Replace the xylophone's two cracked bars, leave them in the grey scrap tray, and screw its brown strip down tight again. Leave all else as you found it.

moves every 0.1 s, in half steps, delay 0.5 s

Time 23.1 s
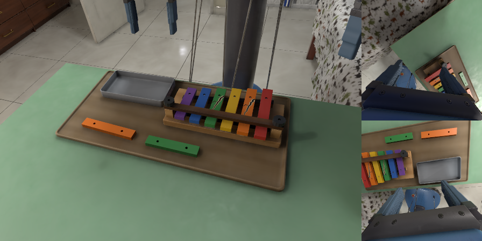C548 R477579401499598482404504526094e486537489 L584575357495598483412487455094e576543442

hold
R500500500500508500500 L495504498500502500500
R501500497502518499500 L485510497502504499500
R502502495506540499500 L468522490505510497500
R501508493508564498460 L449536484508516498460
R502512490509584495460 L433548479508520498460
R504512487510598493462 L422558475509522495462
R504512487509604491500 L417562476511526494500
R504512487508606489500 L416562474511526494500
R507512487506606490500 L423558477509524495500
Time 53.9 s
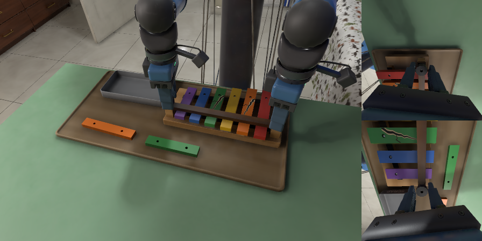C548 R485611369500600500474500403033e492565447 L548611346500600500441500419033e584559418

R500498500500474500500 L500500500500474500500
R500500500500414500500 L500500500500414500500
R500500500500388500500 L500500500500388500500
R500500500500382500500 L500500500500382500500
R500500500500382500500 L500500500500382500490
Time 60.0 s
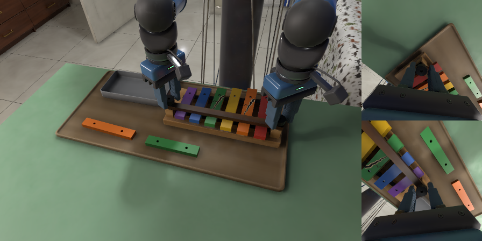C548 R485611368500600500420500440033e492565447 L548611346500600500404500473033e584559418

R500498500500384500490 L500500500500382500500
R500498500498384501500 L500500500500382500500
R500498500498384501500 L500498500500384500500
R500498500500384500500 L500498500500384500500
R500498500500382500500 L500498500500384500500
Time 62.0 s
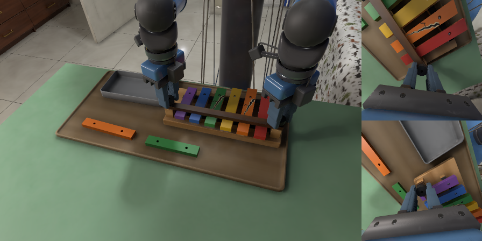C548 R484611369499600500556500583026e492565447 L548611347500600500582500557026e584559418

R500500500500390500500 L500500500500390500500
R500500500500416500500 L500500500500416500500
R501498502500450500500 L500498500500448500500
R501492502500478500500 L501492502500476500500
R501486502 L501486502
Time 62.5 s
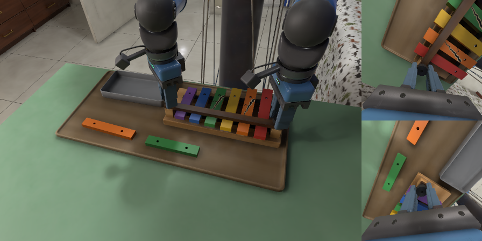C548 R485611369500600500450500587026e492565447 L548611346500600500485500599026e584559418

R500484500 L500484500
R500484500500500500500 L500484500
R500490500 L500490500
hold
hold
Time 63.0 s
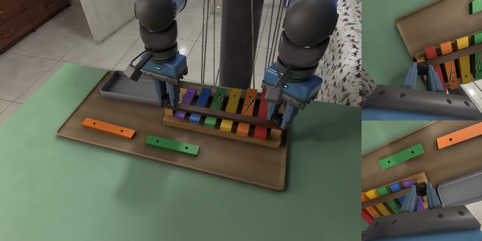C548 R485610369500600500412500548026e492565447 L548610347500600500435500576026e584559418

hold
R492496502500504500500 L498490496
R479494504500510500500 L494484488498502501500
R460500505500522500500 L483496464498508501500
R443512507500530500500 L472516442500512500500
R445540506500528500500 L467538433500512500500
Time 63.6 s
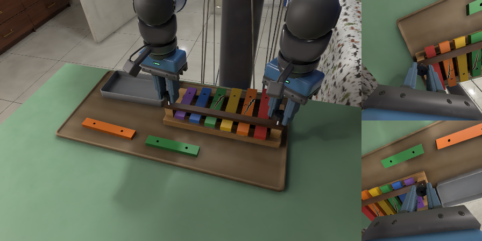C548 R485607369500600500412500548026e492565447 L548607346500600500435500576026e584559417

R455564505500524500500 L468558435500512500500
R471568506501516502500 L478566453498508501500
R488560504 L489564474498504501500
R498542501 L498550492
R501526502 L500534500498502501500
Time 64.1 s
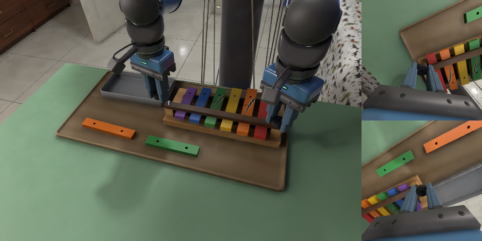C548 R476608370500600500420500560026e490565447 L544607339500600500439500579026e580554410

R500518500 L500522500
R500516500499500498511 L500516500500500500510
R500508500 L500510500
hold
hold
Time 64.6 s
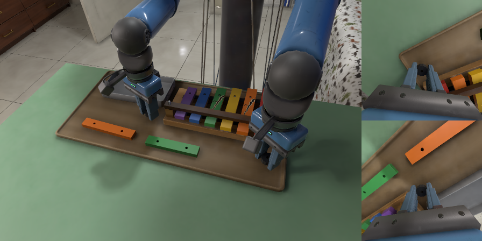C548 R470624371500600501428499570026e489565448 L539623328500600500444500583026e574544398

R500500500
L500500500
hold
hold
R500488500 L500486500
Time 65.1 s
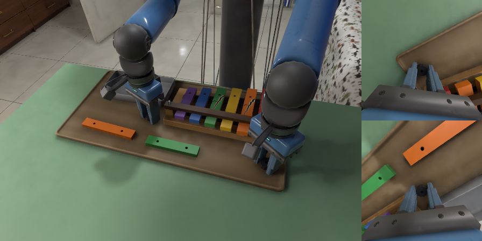C548 R470628371500600500428500570036e489565448 L539627328500600500445500583026e573543396

R500476500 L498472501
R501458502 L497452504498502501500
R504442503499498503500 L494436510496508505500
R512428505496494505500 L478428523492524515500
R523420510490488507493 L464426539488538524500
R541424519482476514500 L452440555486550534500
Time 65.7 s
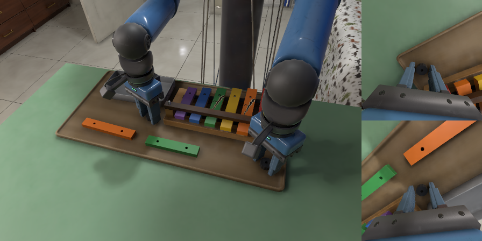C548 R470626371500600500428500570037e489565448 L539625328500600500445500583036e573543397

R561436527474466520500 L442460566488558542500
R578456532466460522500 L438476571492562545500
R587476533461454520500 L439486573497564547500
R590494534457452518500 L444496570503558544500
R591508531456452514500 L451504562506552537500
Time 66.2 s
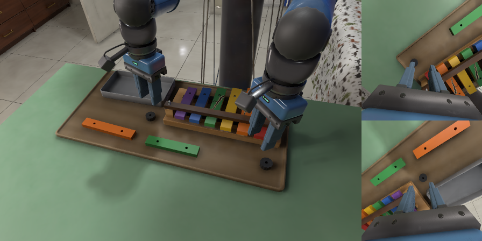C548 R473608372496600494423500564037e491566451 L533607334485599494464500593036e578552407

R580520528460458510500 L467512544506538529500
R562532524468466503500 L481516524504520516500
R540536515480478501500 L492514511504508507500
R517530507
R505518502497498499500
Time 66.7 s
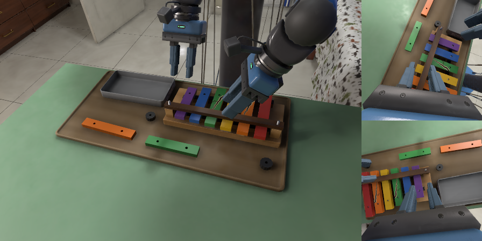C548 R496600381487589456404499529030e493566480 L518603354447584510519500598036e584559419

hold
hold
R501500502
hold
hold
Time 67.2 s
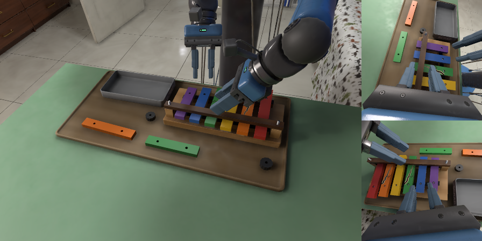C548 R507607385495578438400499508030e483561496 L514606358440578521533500594036e584559418

L500506500
L500516500
L500522500
L500524500
L500522500
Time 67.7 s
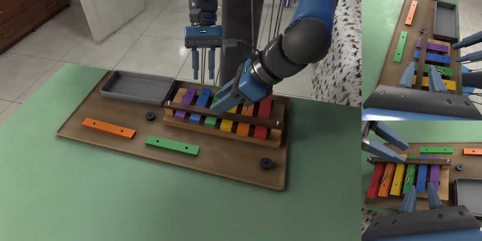C548 R508608385495578437400500508030e483561497 L514606358440578521533500594036e584559418

L500516500499500498474
L500510500
L500504500
hold
hold
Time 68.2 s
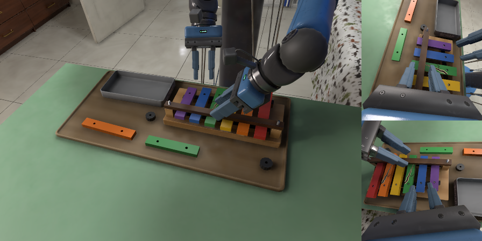C548 R508608385495578437400500508030e483561497 L514611358440578521533500594036e584559418

hold
hold
hold
L500490500
R501498497 L500482500
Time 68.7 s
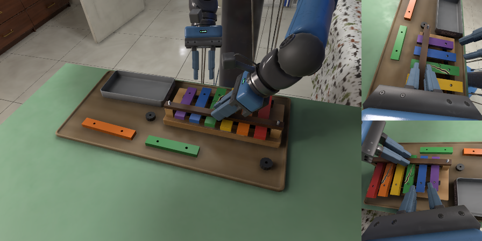C548 R508608385495578437400500508030e483561497 L514613358441578520533500594017e584559418

R504498491500504500500 L500476500
R508498480500508500500 L502474499501498502500
R514496459500516500500 L505472493501494502500
R520498442502522499500 L514474484500488500500
R524502433502526499500 L527482466500476500500
R521506437500526500500 L540488447500464500500
R516508458500518500500 L550492436500454500500
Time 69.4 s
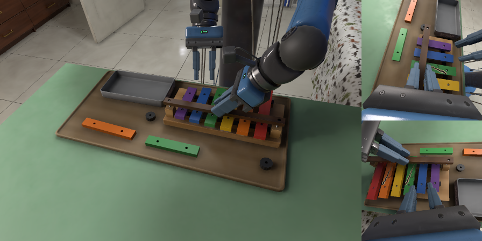C548 R508607383494578437400500510030e483562496 L514609358441578520533500595017e584559418

R509510477500508500500 L555496428500450500500
R503508494 L556498430498448501500
L555500433498450501500
L551504437499454498500
L544508446499462498500
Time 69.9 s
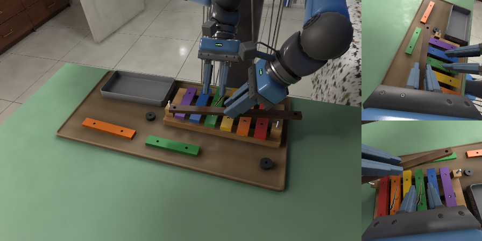C548 R513608368481578440405500530030e489566477 L521604349438578507511500599017e587560419

L529510465500474500500
L517512480500486500500
L505508493
L502502499
hold
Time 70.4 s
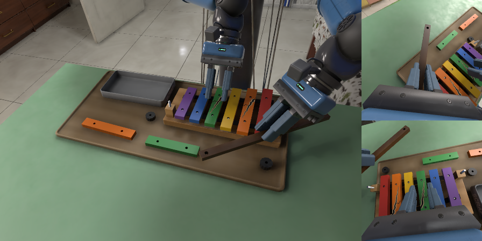C548 R514609366480578441405500532030e491567473 L536604330441578478465500594017e592561420

hold
R500508500
R500516500500502500500
R499520498
R499520498498500501500
R500518500
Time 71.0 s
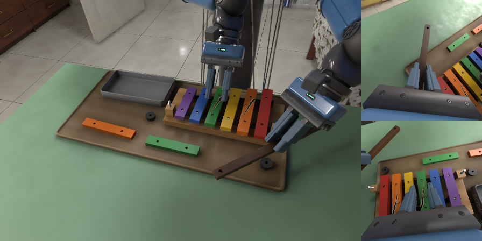C548 R514609366480578441405500532030e491567473 L539606326443578472457500590017e593561420

R501516502500500500490
hold
R500502500
hold
hold
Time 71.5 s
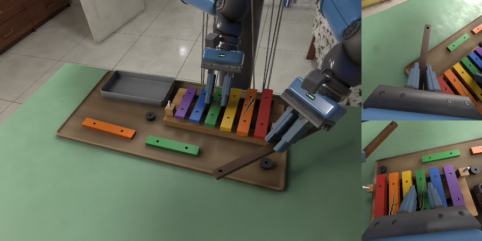C548 R514614366479578441406500533030e491567473 L539606326443578473457500590017e593561420

R500500500500500500492
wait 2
R500488500
R496474502500502500500
R482456509500512500500
R464448517500526500500
R438458528500544500500
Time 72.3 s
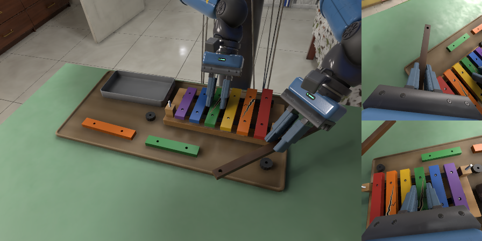C548 R514616366479578441406500533025e491567473 L539606326443578473457500590017e593561420

R417472536500558500500
R411484542501564502500
R410492545501566502500
R412498544501566502500
R413502545501566502500
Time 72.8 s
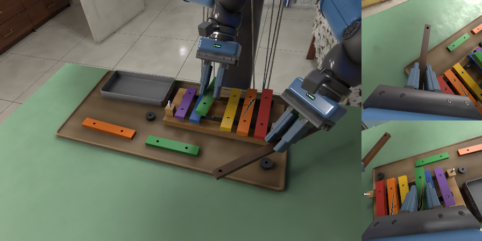C548 R508606369471578444411500546025e491567473 L539606326443578473457500590017e593561420

R413506545501566502500
R414508547500566500500
R416514546500566500500
R420520546501564502500
R429530542501558502500
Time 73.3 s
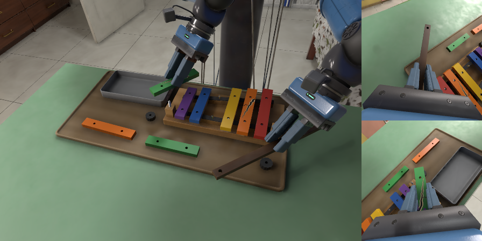C548 R484603380445578470453500588025e492567474 L539606326443578473457500590017e593561420

R442538535501548502500
R464536521500530500500
R484528508500514500500
R496516502
hold
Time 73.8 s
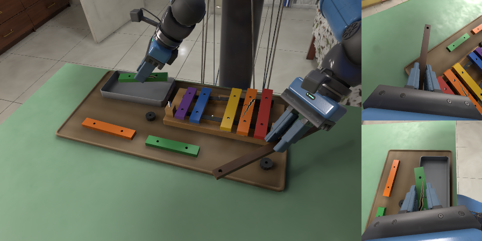C548 R462607393438578508512500599025e494567469 L539606326443578473457500590017e593561420

R501500502
hold
hold
hold
R500506500
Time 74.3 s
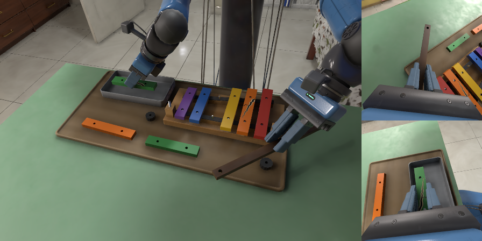C548 R455615397440578520532500595025e494567465 L539606326443578473457500590017e593561420

R498516501
R498522501
R497524499
R500524500
R500522500497500499500
R500520500
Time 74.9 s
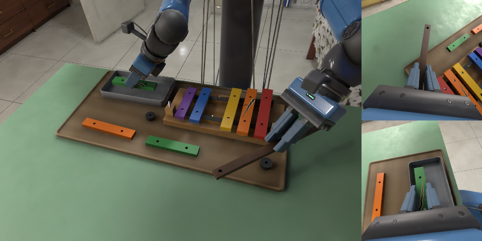C548 R455615397440578520531500595025e494567466 L539606326443578473457500590017e593561420

R500518500500500500510
R500510500500500500505
hold
hold
hold
